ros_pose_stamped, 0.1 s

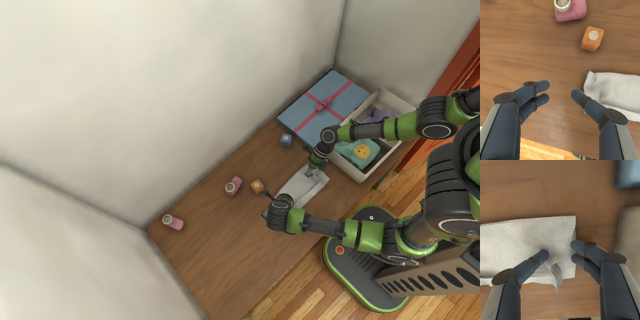R 450 69 25, 0 0 -100, 1 -100 0, 32, tips 0 -25 145, 12 24 147, -12 24 146. L 428 352 134, 34 17 -93, 11 -98 -14, 32, tips 0 25 146, 12 -24 147, -12 -24 146. Base. Camera 155 529 1257, 42 -18 -89, -65 -75 -15
right_pose: {position: {x: 0.4501, y: 0.0691, z: 0.0249}, orientation: {x: -1.000, y: -0.007, z: -0.001, w: 0.002}}
right_gripper: {position: 0.0324}
right_thumb: {thumb_x: 0.0000, thumb_y: -0.0254, thumb_z: 0.1455}
right_index: {index_x: 0.0115, index_y: 0.0241, index_z: 0.1468}
right_middle: {middle_x: -0.0115, middle_y: 0.0242, middle_z: 0.1464}
left_pose: {position: {x: 0.4275, y: 0.3519, z: 0.1341}, orientation: {x: -0.980, y: -0.042, z: -0.176, w: 0.080}}
left_gripper: {position: 0.0322}
left_thumb: {thumb_x: 0.0000, thumb_y: 0.0255, thumb_z: 0.1458}
left_index: {index_x: 0.0115, index_y: -0.0239, index_z: 0.1466}
left_middle: {middle_x: -0.0115, middle_y: -0.0237, middle_z: 0.1464}
base: {forward: 0.0000, left: 0.0000, turn_left: 0.000}

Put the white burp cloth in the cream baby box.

right_pose: {position: {x: 0.4503, y: 0.0689, z: 0.0238}, orientation: {x: -1.000, y: -0.007, z: 0.000, w: 0.002}}
right_gripper: {position: 0.0328}
right_thumb: {thumb_x: 0.0000, thumb_y: -0.0265, thumb_z: 0.1455}
right_index: {index_x: 0.0115, index_y: 0.0242, index_z: 0.1468}
right_middle: {middle_x: -0.0115, middle_y: 0.0243, middle_z: 0.1463}
left_pose: {position: {x: 0.4282, y: 0.3517, z: 0.1343}, orientation: {x: -0.980, y: -0.042, z: -0.176, w: 0.080}}
left_gripper: {position: 0.0326}
left_thumb: {thumb_x: 0.0000, thumb_y: 0.0262, thumb_z: 0.1454}
left_index: {index_x: 0.0115, index_y: -0.0243, index_z: 0.1466}
left_middle: {middle_x: -0.0115, middle_y: -0.0238, middle_z: 0.1465}
base: {forward: 0.0000, left: -0.0002, turn_left: 0.000}
